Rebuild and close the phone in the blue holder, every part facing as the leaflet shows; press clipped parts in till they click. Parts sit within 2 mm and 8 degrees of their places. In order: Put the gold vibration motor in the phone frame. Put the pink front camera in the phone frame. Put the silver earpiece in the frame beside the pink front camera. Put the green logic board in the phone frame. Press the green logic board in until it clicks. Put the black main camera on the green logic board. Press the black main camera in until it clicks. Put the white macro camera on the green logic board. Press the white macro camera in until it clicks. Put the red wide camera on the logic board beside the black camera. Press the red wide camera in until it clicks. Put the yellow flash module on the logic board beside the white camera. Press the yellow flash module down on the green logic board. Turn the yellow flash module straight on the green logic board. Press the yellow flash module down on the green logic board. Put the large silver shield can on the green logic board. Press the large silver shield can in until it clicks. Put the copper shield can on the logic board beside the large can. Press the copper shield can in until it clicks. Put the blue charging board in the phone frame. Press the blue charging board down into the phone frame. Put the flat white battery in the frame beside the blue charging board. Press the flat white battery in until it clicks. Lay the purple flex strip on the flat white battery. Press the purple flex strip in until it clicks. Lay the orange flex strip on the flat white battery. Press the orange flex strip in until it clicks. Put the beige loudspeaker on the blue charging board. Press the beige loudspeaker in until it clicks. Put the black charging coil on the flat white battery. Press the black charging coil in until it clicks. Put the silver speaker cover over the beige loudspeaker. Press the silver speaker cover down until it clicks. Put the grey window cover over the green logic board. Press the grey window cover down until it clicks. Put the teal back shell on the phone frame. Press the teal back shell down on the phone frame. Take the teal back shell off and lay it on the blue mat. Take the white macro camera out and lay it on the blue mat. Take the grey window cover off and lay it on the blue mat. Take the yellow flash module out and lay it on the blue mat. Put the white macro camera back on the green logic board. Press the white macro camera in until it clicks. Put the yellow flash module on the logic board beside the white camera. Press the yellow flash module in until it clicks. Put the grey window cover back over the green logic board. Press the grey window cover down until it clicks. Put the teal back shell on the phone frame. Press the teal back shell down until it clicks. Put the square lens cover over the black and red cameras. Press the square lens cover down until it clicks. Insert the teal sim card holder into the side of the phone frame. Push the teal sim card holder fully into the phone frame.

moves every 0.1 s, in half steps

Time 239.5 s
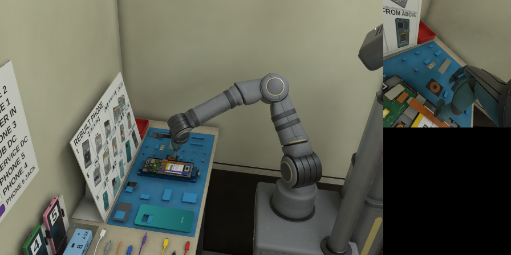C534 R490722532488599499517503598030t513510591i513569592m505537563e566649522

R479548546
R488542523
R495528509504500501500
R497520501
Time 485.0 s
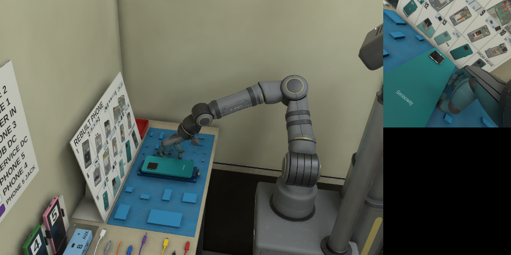C534 R486727526500599488401502516011t515523590i514556592m505536562e588659537

R498500493
R498500493
hold
R500500500i500499500
R501500504
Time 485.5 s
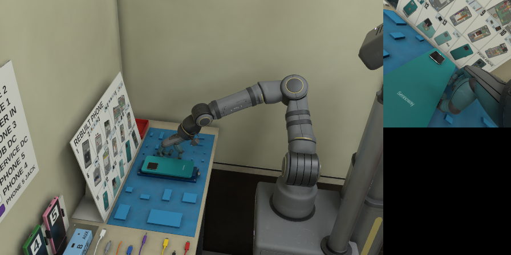C534 R486727525500599488401502516012t515523590i514556592m505537562e588659536

hold
R499498504
hold
hold
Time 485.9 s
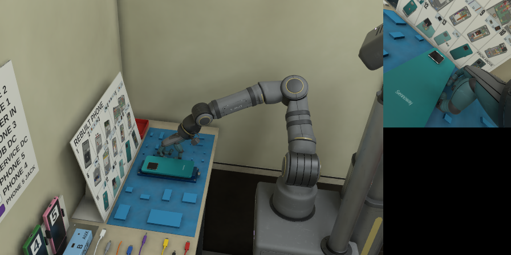C534 R486726526500599488401502516011t515523590i514556592m505537562e588659537

R500500500
R499500502
R503498511502500501500
R506494521
R511482531
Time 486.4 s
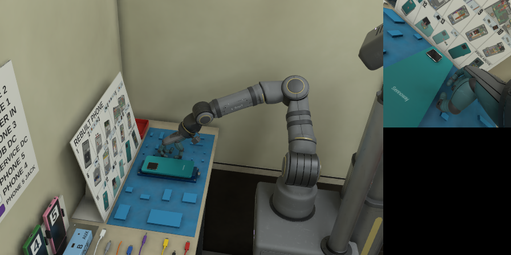C534 R486726528499599488401501516011t515523590i514556592m505537562e589660537

R512472533
R513468532
R512472527
R509482518
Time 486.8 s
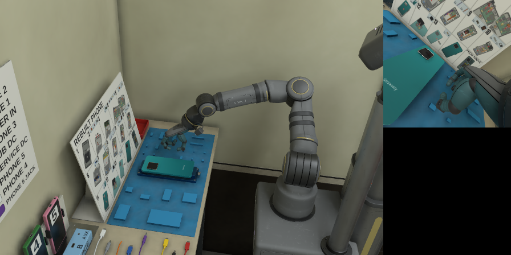C534 R489721533499599488401501516011t515523590i514556592m505537562e593661538

hold
hold
hold
R500490500t500498500i500503500e500490494
R500478500t499492502i499508500
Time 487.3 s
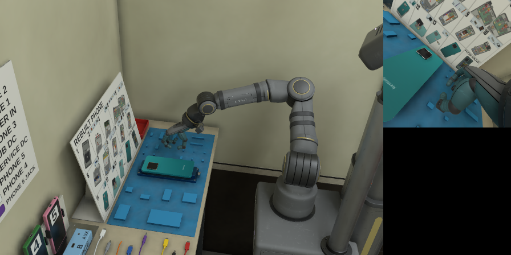C534 R489720534499599488401501516012t515522590i514556592m505537562e594661538

R503462499t498487502i498514500
R504452499t498485506i498517506
R511440497t499488505i499513506
R520434498i500507505
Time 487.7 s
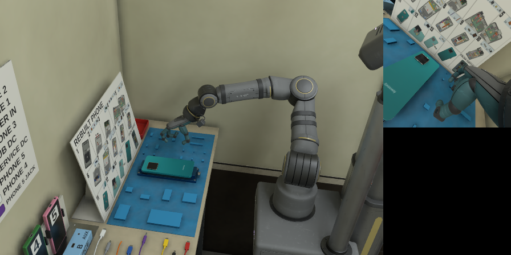C534 R490712534499599489401501516035t513507596i512574597m505537562e595659536

R533434496t500496502
R541440497t500498501
R546452494498500499500
R546464494e544518502
